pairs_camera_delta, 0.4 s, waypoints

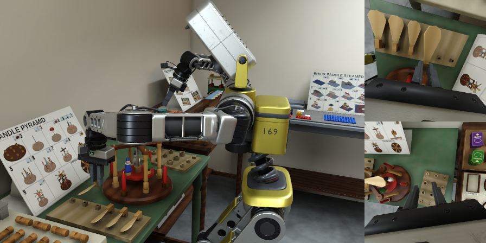R -73 -85 1504, -49 82 28, 6 -29 96, 33. L -279 196 1138, -4 96 26, -92 -13 36, 13. Base. Camera 642, 2 -96 -29

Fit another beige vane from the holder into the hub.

R: position x=+0 y=+0 z=+0 | L: position x=+61 y=-130 z=+52 rotation rx=+0.0 ry=-2.1 rz=-1.0 grip=-13 | base forward=+0 left=+0 turn_left=+0.0
